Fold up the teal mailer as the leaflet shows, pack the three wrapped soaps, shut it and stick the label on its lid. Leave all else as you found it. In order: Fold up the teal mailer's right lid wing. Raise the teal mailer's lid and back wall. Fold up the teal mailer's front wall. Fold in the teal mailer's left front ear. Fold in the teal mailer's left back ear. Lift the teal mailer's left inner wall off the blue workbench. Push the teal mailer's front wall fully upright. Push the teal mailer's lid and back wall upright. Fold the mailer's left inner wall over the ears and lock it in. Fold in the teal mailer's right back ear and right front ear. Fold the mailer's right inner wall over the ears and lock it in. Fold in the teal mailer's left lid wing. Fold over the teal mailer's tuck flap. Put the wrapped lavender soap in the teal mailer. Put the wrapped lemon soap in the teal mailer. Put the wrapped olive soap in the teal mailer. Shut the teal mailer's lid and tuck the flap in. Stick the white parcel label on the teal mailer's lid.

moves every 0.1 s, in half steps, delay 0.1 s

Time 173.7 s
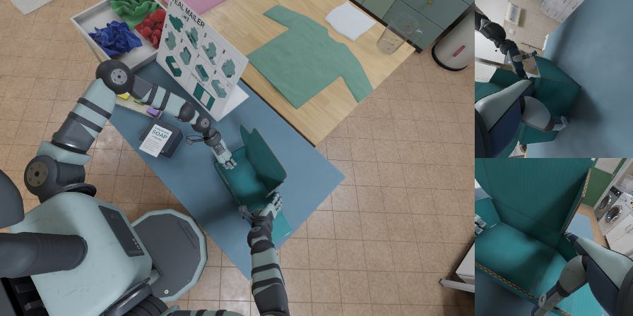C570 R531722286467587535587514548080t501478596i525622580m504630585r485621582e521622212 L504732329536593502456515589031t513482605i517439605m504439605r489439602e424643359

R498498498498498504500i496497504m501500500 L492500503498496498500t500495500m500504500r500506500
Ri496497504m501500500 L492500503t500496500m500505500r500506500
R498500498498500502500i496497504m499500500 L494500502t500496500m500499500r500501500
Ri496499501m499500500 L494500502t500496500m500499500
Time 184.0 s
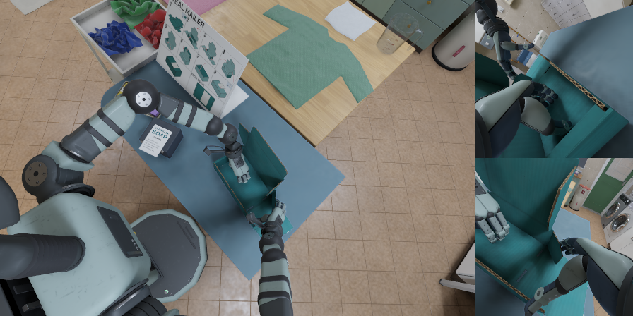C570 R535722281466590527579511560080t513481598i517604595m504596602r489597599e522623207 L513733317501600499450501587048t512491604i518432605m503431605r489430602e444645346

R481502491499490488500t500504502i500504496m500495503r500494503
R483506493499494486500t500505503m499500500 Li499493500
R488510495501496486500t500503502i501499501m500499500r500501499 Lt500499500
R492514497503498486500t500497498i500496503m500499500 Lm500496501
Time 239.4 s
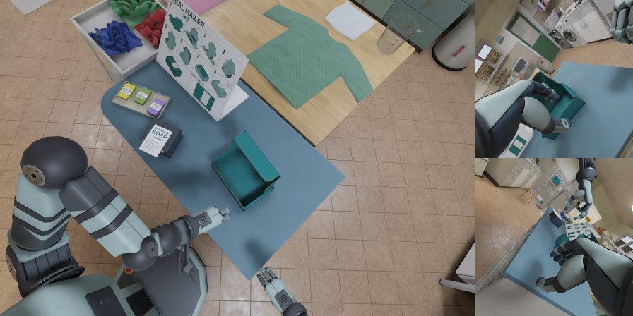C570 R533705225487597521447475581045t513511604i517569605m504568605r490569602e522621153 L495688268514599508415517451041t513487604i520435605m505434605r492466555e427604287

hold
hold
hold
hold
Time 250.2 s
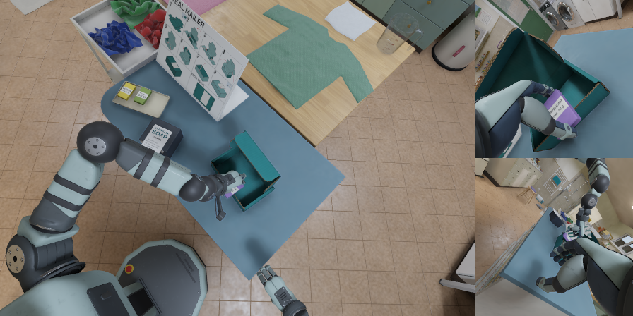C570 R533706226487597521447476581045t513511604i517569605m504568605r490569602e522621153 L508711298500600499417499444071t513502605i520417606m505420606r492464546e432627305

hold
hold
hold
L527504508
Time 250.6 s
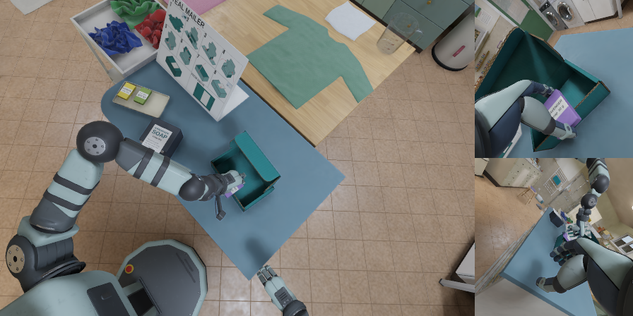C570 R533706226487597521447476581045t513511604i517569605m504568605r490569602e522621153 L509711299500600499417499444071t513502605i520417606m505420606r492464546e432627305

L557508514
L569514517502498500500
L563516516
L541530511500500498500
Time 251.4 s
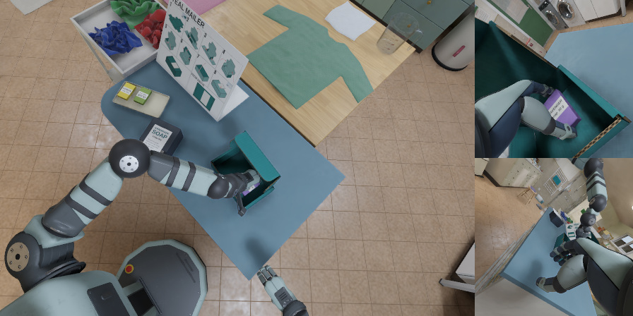C570 R533705226487597521447476581045t513511604i517569605m504568605r490569602e522621153 L524725303500600499418500443071t513502605i520417606m505420606r492464546e445639299

L500540496
L501528492
L501518490
L500508494
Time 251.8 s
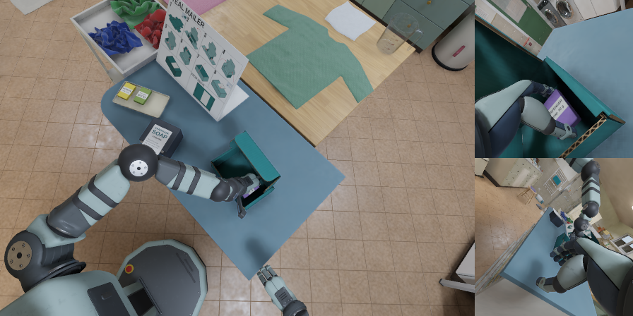C570 R533706226487597521447476581045t513511604i517569605m504568605r490569602e522621153 L525732301500600499418500443071t513502605i520417606m505420606r492464546e448643298

hold
hold
hold
Lt500494501i500502500m500504500
Lt501500500i500499500m500501500
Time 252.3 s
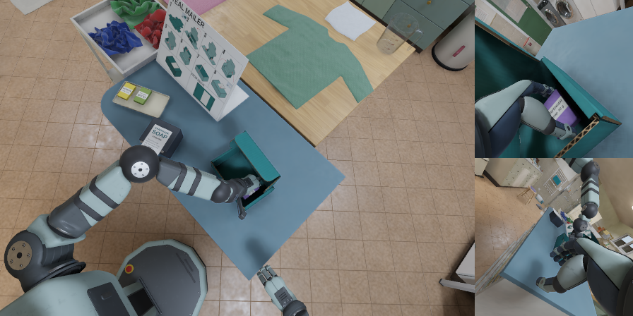C570 R533706226487597521447476581045t513511604i517569605m504568605r490569602e522621153 L525733301500600499418500443072t513503605i520417606m505420606r492464546e448644298

Lt500501500m500499500
hold
Lt499501500i500499500m500499500
Lm500499500
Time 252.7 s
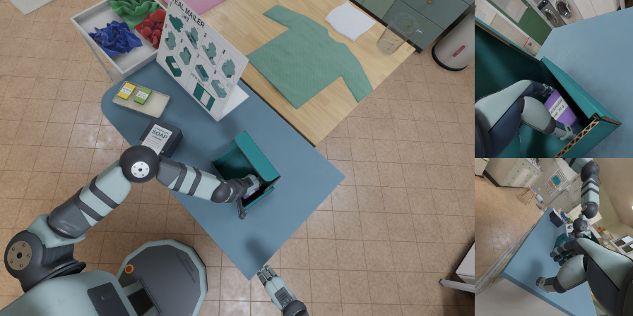C570 R533706226487597521447476581045t513511604i517569605m504568605r490569602e522621153 L525733301500600499418500443076t513505605i520415606m505418606r492464546e448644298

Lt500505499m500495500
Lt500505499i500498499m500492500r500501504
Li500497499
Li500496499r500501504
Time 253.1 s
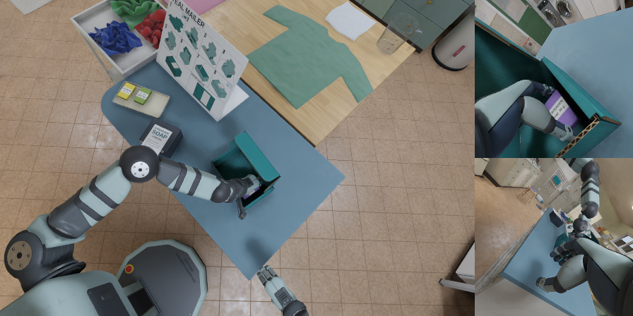C570 R533706226487597521447476581045t513511604i517569605m504568605r490569602e522621153 L525733301500600499418500443081t513509604i520415606m505412606r492465549e448644298

Lt500501500r500501505
hold
Lr500501504
hold
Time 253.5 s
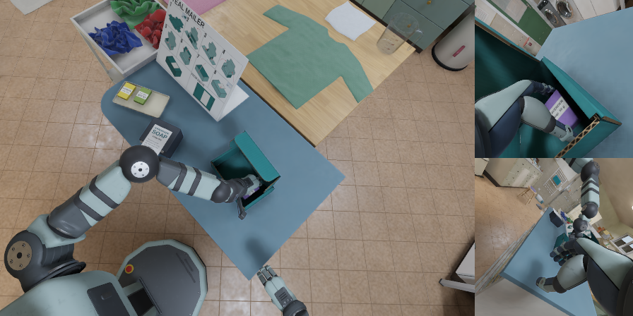C570 R533706226487597521447476581045t513511604i517569605m504568605r490569602e522621153 L525733301500600499418500443081t513510603i520411604m505410606r492466555e448644298

hold
L498462500t500496501i500504501m500503500e494486502
L496426500t500495501i500503501m500502500e488464503
L492410501t500491502i500505501m500504500r500499499e482450501
L482418497t500499501i500501500m500501500r500499500e478452504
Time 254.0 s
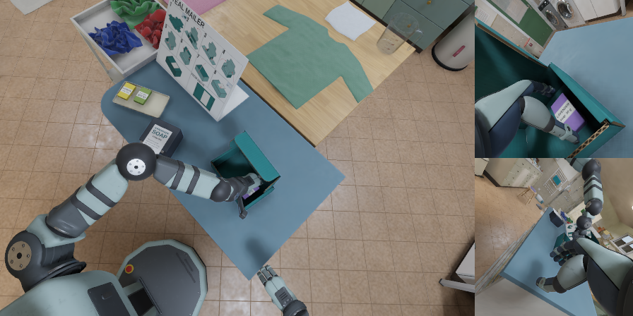C570 R533706226487597521447476581045t513511604i517569605m504568605r490569602e522621153 L525723301500600500418500443081t513507604i520414605m505412606r492467555e445637299

L449440493t500499500i500501500m500501500
L417464494t501503500i500498500m500501500r500500501
L401478511500496500500t500502500i500499500
L400484531500494500500
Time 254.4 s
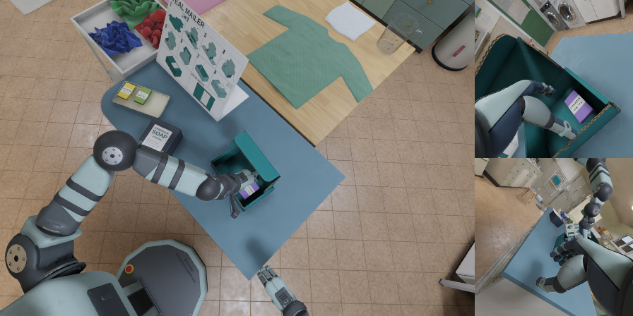C570 R533706226487597521447476581045t513511604i517569605m504568605r490569602e522621153 L514712300500600500418500443079t513506605i520414605m505414605r492466555e433628304

L402488555500492500500
L405492575500490502500e407502547
L408494585498488502500
L408494585498488502500
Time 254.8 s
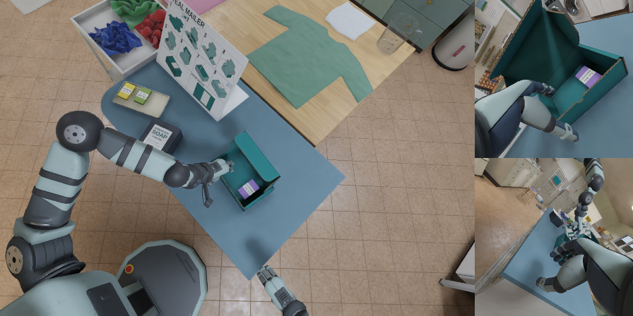C570 R533706226487597521447476581045t513511604i517569605m504568605r490569602e522621153 L493710313500600500422500438080t513507604i520415605m505415605r492466556e413627314

L408494585500490500500
L408496585500490500500
L410498584500488500500
L410498584500488500500e408540510
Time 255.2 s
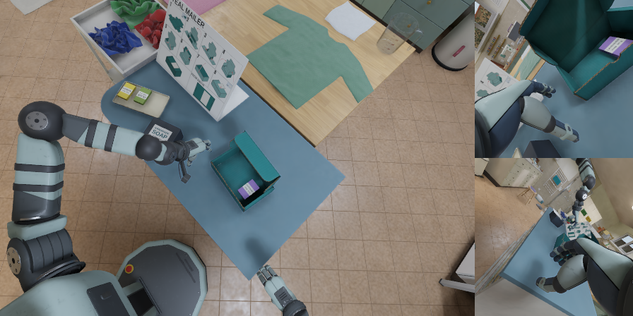C570 R533705226487597521447476581045t513511604i517569605m504568605r490569602e522621153 L474709331500600500427500432080t513507604i520415605m505415605r492466556e390631318

L410500584500488500500
L412502586500488500500
L412504586502488502500
L412506584502488502500
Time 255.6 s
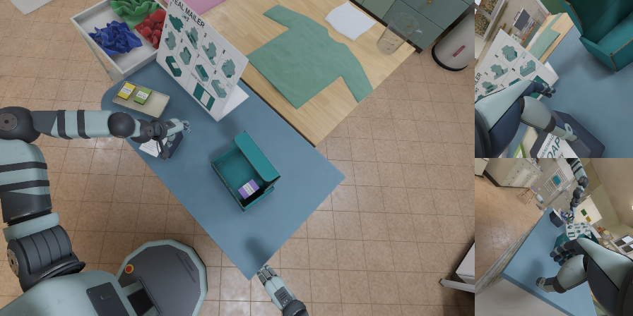C570 R533705227487597521447476581045t513511604i517569605m504568605r490569602e522621153 L455709350500600500433500425080t513507604i520415605m505415605r492466556e372640317

L412508584500488500500
L412508586500488500500
L414510586500488500500
L414514584500488500500
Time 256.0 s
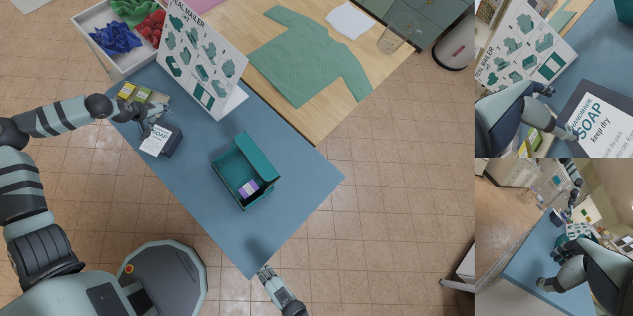C570 R533705227487597521447476581045t513511604i517569605m504568605r490569602e522621153 L433711371500600500441500419080t513507604i520415605m505415605r492466556e362649315

L414516586502488500500
L414518586502488502500
L416520584502488502500
L419520582502488500500
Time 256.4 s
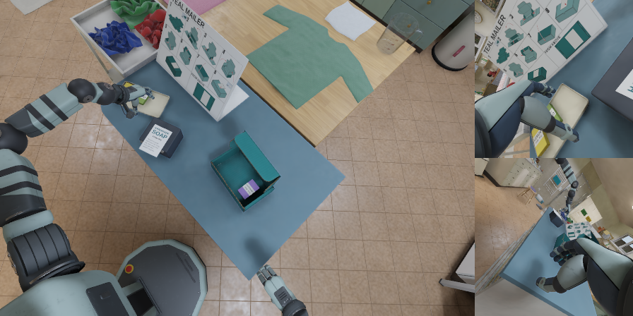C570 R533705227487597521447476581045t513511604i517569605m504568605r490569602e522621153 L417715387500600500447500415080t513507604i520415605m505415605r492466556e361651315

L425518575502488500500
L431518569502490500500
L436518565502490500500
L442516556502490502500
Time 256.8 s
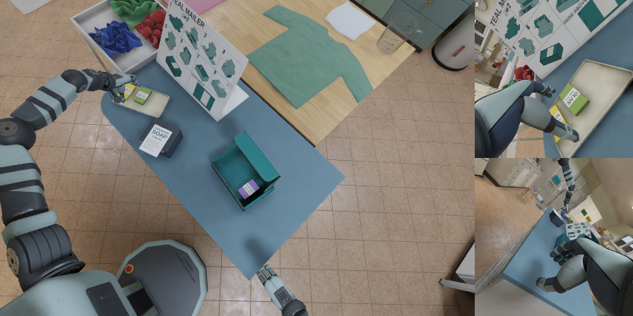C570 R533705227487597521447476581045t513511604i517569605m504568605r490569602e522621153 L400720405500600500455500411080t513507604i520415605m505415605r492466556e370650319

L464508533
L487500511
L498496498
hold
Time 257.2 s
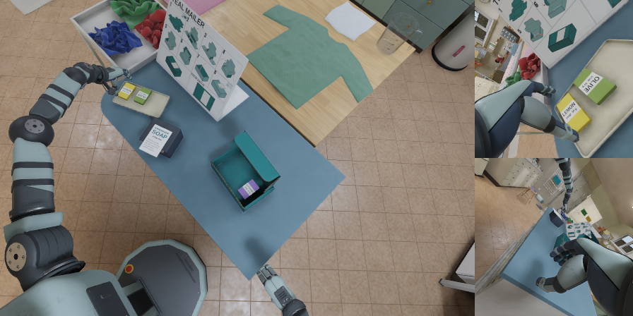C570 R533705227487597520446476581045t513511604i517569605m504568605r490569602e522621153 L396722410499600501457500410080t513507604i520415605m505415605r492466556e375652320

L500500496t500502500i500498500m500498500
L504516498t500503499i500497499m500497500
L510532499
L508534499500500498500
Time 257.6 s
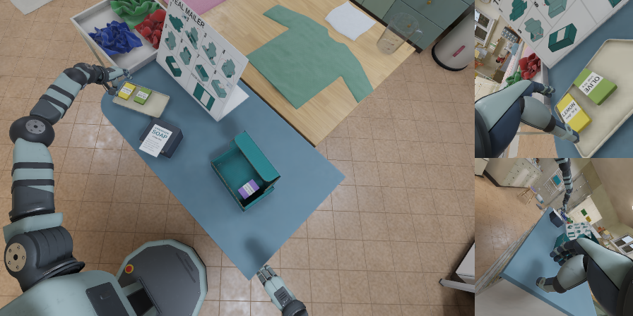C570 R533705227487597521447476581045t513511604i517569605m504568605r490569602e522621153 L396724410499600501457500410081t513509604i520414605m505413606r492466556e376654321

L504528498
L495516490
L493510484
L493508484
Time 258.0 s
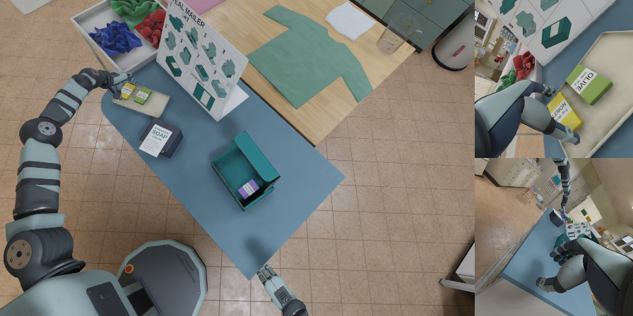C570 R533705227487597521446476581045t513511604i517569605m504568605r490569602e522621153 L396730409500600501457501410081t513510603i520414605m505412606r492466556e376656321

L497510488
L497508492i500497499
Li500497499
Li500497499
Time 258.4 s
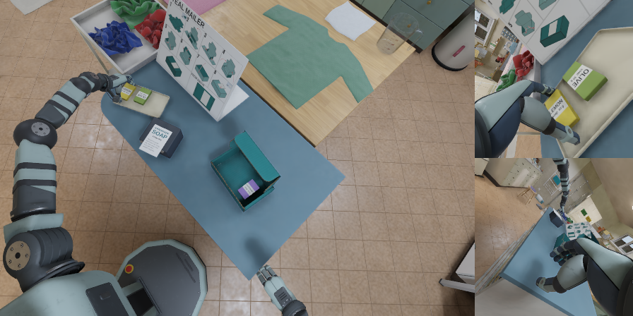C570 R533705226487597521447476581045t513511604i517569605m504568605r490569602e522621153 L396731408500600502457502410081t513510603i520413605m505410605r492466556e374657320

hold
Lt500494501i500501500m500503500
Lt500491501i500505501m500506501
Li500505501m500502501
Lt500494500i500506500
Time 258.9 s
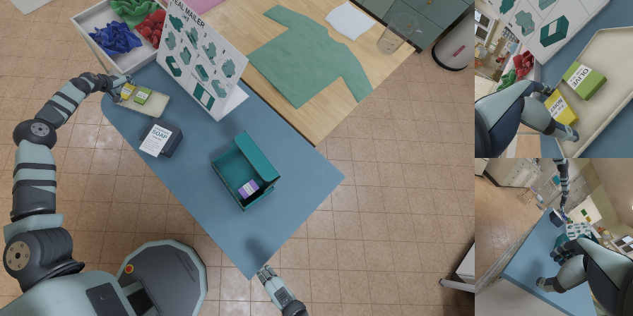C570 R533706226487597521447476581045t513511604i517569605m504568605r490569602e522621153 L396731408501600502457502410079t513503604i520414605m505410604r492466556e374657320

Lt499495500i500506500
Lt499494500i500506500
Lt500495501i500501501m500504501
Lt501491501i500504502m500507501r500500498
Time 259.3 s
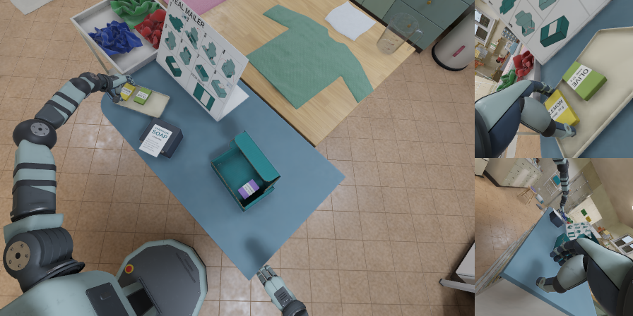C570 R533705226487597521447476581045t513511604i517569605m504568605r490569602e522621153 L396731408501600502457502410074t512500604i520417604m505410605r492466556e374657320

Lt502486500i499507502m500510501
Lt501487500i499509501r500500497
Li499509501
Li499508501r500500498
Lr500500498
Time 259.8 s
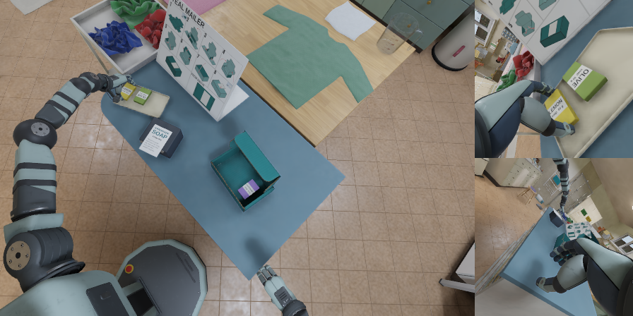C570 R533705226487597521447476581045t513511604i517569605m504568605r490569602e522621153 L396731408501600502457502410072t512498605i520416605m505411605r492466552e374657320

Lt502488500r500500498
hold
L498500494r500500498
L498482494
L501462490
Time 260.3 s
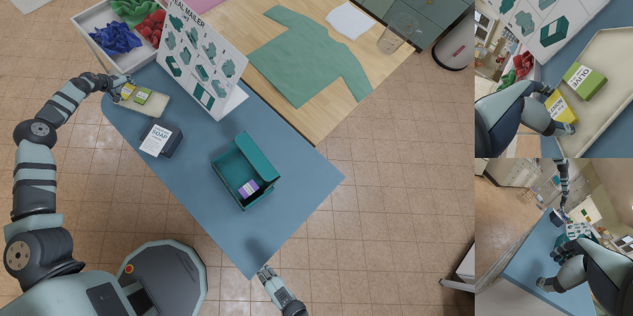C570 R533706227487597521447476581045t513511604i517569605m504568605r490569602e522621153 L396730408500600501457501410070t513498605i520416605m505415605r492466550e374656320

L520446475498502500500i499510502m500503501r500499498
L541444453498506500500e459474485
L561446432498510500500
L577450419498514500500
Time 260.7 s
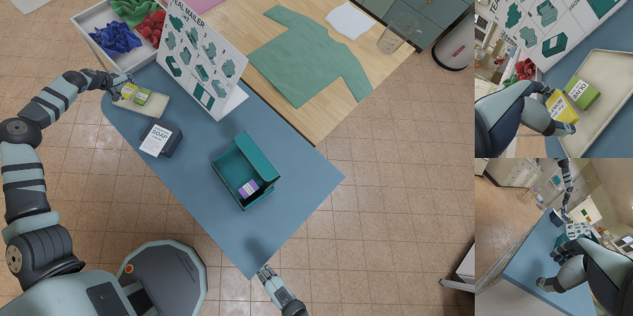C570 R533705227487597521446476581045t513511604i517569605m504568605r490569602e522621153 L404720400500600500454500411070t514498605i520416605m505415606r492465548e365651317

L586454414500514500500r499499499
L586458412500514500500
L586462412500514500500
L588466412500514500500
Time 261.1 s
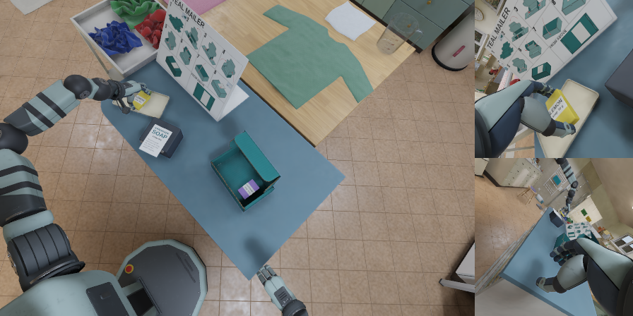C570 R533705227487597521447476581045t513511604i517569605m504568605r490569602e522621153 L422711382500600501445500416070t514498605i520416605m505415606r491464547e360651314

L588470410500514500500
L588474410498514500500
L588478412498512500500
L590484414500512500500e547458511
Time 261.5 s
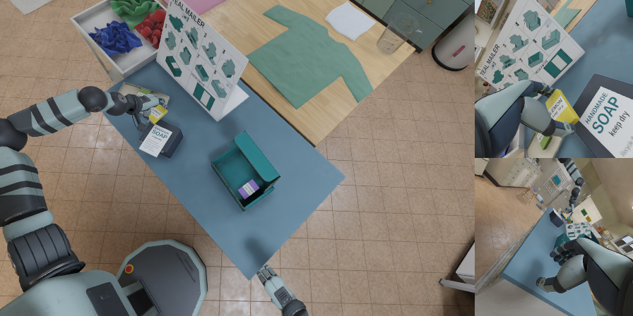C570 R533705227487597521447476581045t513511604i517569605m504568605r490569602e522621153 L441706364499600500437500422070t514498605i520416605m505415606r491464547e365644316

L590488412500514498500
L590492412500514498500t500487500m501503500
L590492414500512500500
L590496414500512500500
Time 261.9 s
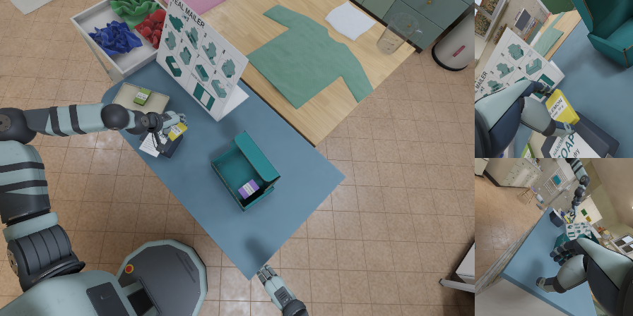C570 R533705227487597521446476581045t513511604i517569605m504568605r490569602e522621153 L461705346500600500430500428070t513498605i520416605m505415606r491464547e379635318

L590500414500512500500
L590504414500512498500e598474493
L588508414500512498500e599482489
L584510416500512500500e601488483
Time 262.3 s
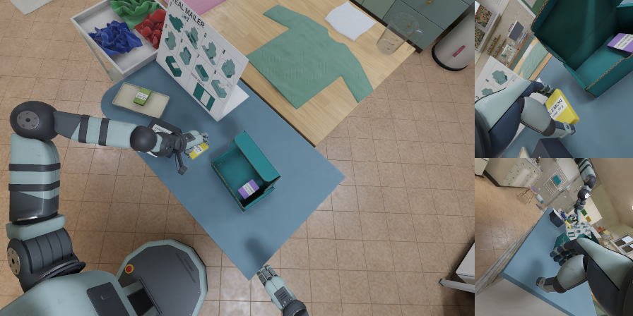C570 R533706226487597521447476581045t513511604i517569605m504568605r490569602e522621153 L483707325500600500423500436070t513498605i520416605m505415606r491464547e399628317

L579510424500512500500
L571512431500510500500
L566512437500508498500
L558512444500508498500
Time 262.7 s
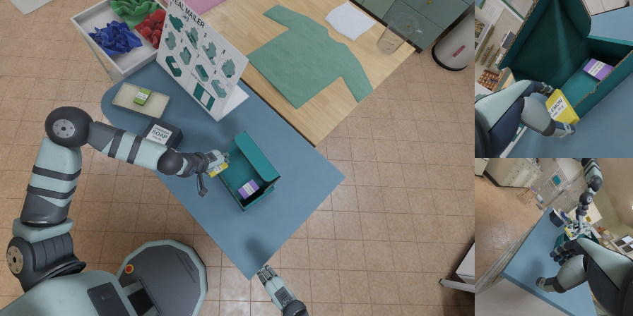C570 R533706226487597521447476581045t513511604i517569605m504568605r490569602e522621153 L497709312500600500419500441070t513498605i520416605m505415606r491464547e418627312

L534506466
L509500487
hold
hold
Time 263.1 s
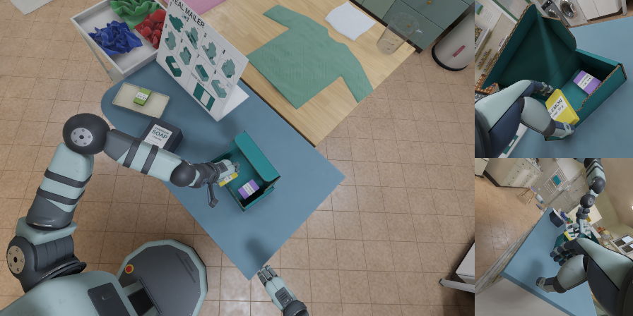C570 R533706226487597521447476581045t513511604i517569605m504568605r490569602e522621153 L502710308500600500418500443070t513498605i520416605m505415606r491464547e424627309

hold
L525506508
L553512518
L564518522500502500500
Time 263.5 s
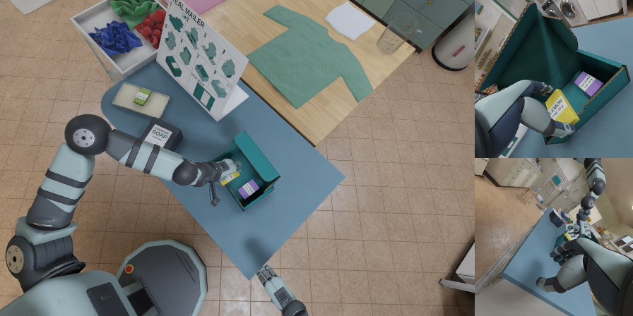C570 R533705226487597521447476581045t513511604i517569605m504568605r490569602e522621153 L508712310500600499418500443070t513498605i520416605m505415606r491464547e428629308

L558520520
L535534514
L513548507502500500500
L500556502e520542503
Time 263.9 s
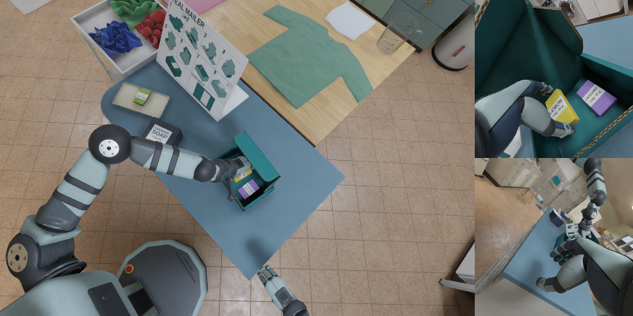C570 R533706226487597521447476581045t513511604i517569605m504568605r490569602e522621153 L516721313499600500417500444070t513498605i520416605m505415606r491464547e435635306

L498556500e514544505
L500548496
L502538494
L503526492
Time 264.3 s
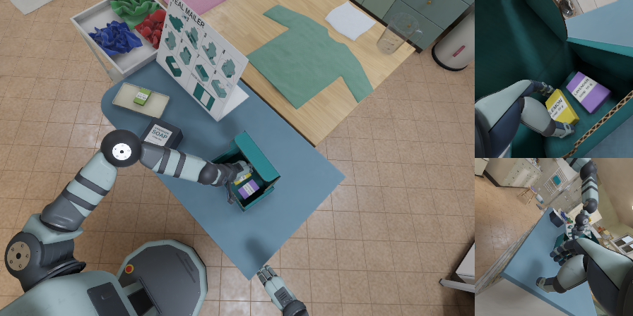C570 R533706226487597521447476581045t513511604i517569605m504568605r490569602e522621153 L517730312500600500417500444070t513498605i520416605m505415606r491464547e438642306

L501516492
L500508494
hold
hold
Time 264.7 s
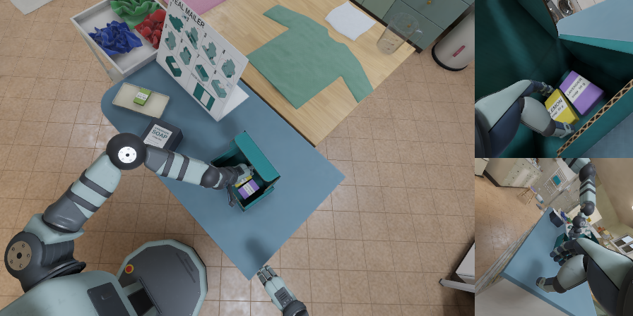C570 R533706226487597521447476581045t513511604i517569605m504568605r490569602e522621153 L518732311500600500418500443070t513498605i520416605m505415605r491464547e440643306

hold
Lt501494500i500505501m500501500
Lt500499500i500500501m500500501
Lt500501500i500499500m500499500
hold
Lt500501500i500501500m500499500
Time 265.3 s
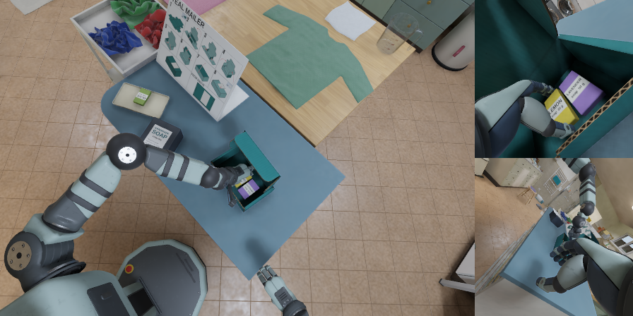C570 R533706226487597521447476581045t513511604i517569605m504568605r490569602e522621153 L518732311500600500418500443073t513499604i520414605m505414606r491464547e440643306

Lt500501500i500499500m500498500
Lt500504500i500495498m500497500
Lt500511499i500494498r500501504
Lr501502505
Lr501502506
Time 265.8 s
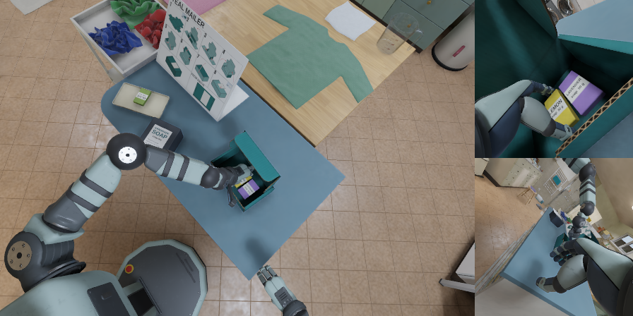C570 R533706226487597521447476581045t513511604i517569605m504568605r490569602e522621153 L518733311500600500417500444081t513507604i520411604m505411606r491465549e440643306

Lt500502500i501500500r500501505
Li500501500
Lr500500502
hold
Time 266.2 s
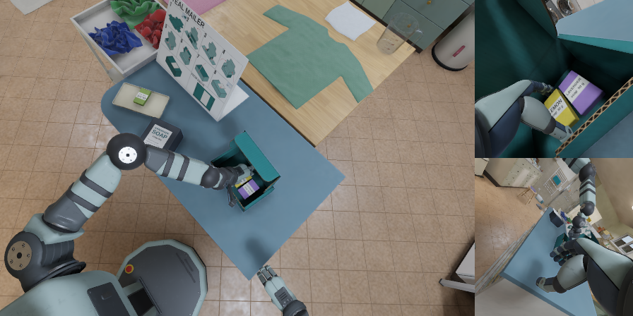C570 R533706226487597521447476581045t513511604i517569605m504568605r490569602e522621153 L518733311500600500417500444081t513512603i520411604m505411606r491466554e440643306

Lt500499500r500500501
hold
hold
L498462500t500498501i500502501m500501500
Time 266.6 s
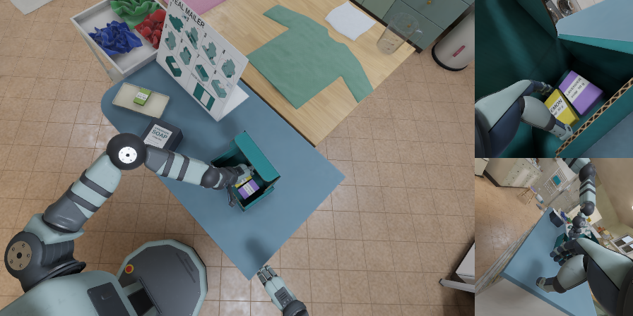C570 R533706226487597521447476581045t513511604i517569605m504568605r490569602e522621153 L518732311500600500417500444081t513511603i520410604m505411606r491466555e440643306

L496426500
L492410499
L480420497
L450442495
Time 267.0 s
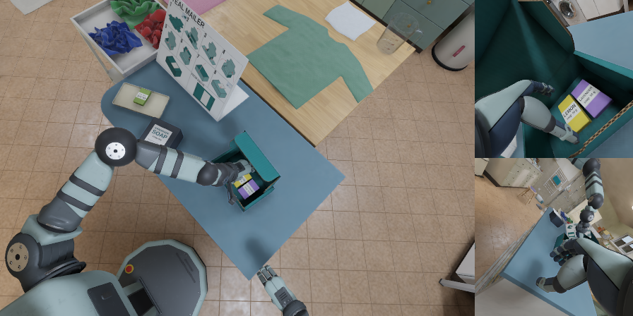C570 R533706226487597521447476581045t513511604i517569605m504568605r490569602e522621153 L516716311500600500417500444081t513509604i520412605m505411606r491466556e435633306

L419466494e434472531
L403478511500496500500
L402482533500494500500
L406486559498490500500
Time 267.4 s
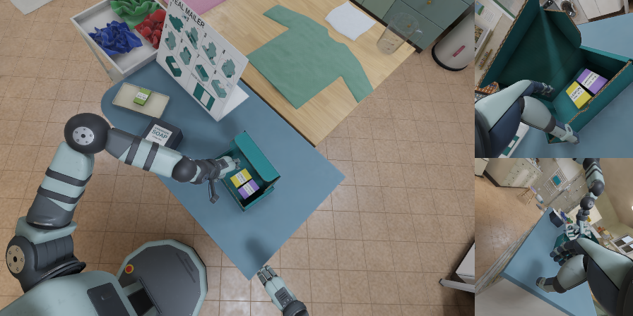C570 R533705226487597521446476581045t513511604i517569605m504568605r490569602e522621153 L496710315500600500419500441081t513509604i520412605m505412606r491466556e419628312

L409490576498488500500
L412492584500486502500
L414492586500486502500e409520520
L414492586500486500500
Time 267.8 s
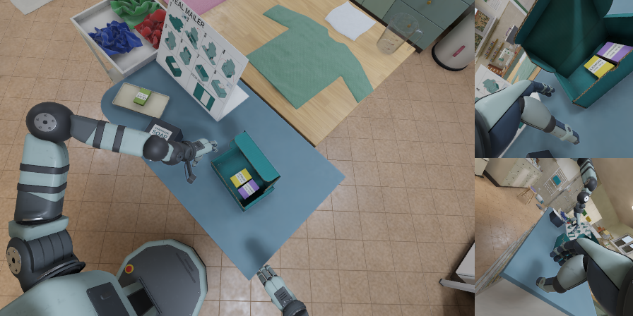C570 R533706226487597521447476581045t513511604i517569605m504568605r490569602e522621153 L479708331500600500425500434081t513509604i520412605m505412606r491466556e398629317

L414494586500486500500
L416496588500486500500
L416500588500486500500
L418502588500486500500
